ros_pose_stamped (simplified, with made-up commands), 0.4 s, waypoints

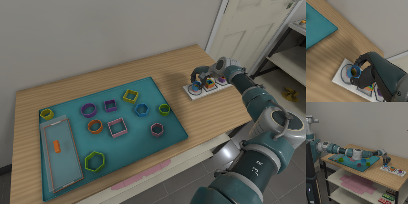R 308 -775 886, 0 -1 -100, 90 -43 0, 37, tips 15 19 124, 24 72 126, 7 71 126, -10 42 56, -22 41 51. Base. Camera 134 -172 1493, 36 -47 -80, -77 -64 3
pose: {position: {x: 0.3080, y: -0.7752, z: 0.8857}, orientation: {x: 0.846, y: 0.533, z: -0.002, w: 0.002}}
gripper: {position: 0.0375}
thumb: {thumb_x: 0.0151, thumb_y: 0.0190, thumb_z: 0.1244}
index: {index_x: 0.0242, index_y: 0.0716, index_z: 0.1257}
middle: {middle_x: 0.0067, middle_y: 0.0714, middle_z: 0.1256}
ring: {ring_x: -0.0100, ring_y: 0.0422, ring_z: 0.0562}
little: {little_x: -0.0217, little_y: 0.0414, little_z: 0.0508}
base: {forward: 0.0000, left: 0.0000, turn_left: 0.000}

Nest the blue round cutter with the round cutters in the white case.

pose: {position: {x: 0.3090, y: -0.7755, z: 0.8755}, orientation: {x: 0.846, y: 0.532, z: -0.002, w: 0.002}}
gripper: {position: 0.0231}
thumb: {thumb_x: 0.0157, thumb_y: 0.0306, thumb_z: 0.1227}
index: {index_x: 0.0234, index_y: 0.0649, index_z: 0.1244}
middle: {middle_x: 0.0065, middle_y: 0.0664, middle_z: 0.1239}
ring: {ring_x: -0.0105, ring_y: 0.0417, ring_z: 0.0568}
little: {little_x: -0.0212, little_y: 0.0410, little_z: 0.0517}
base: {forward: -0.0001, left: -0.0002, turn_left: 0.000}
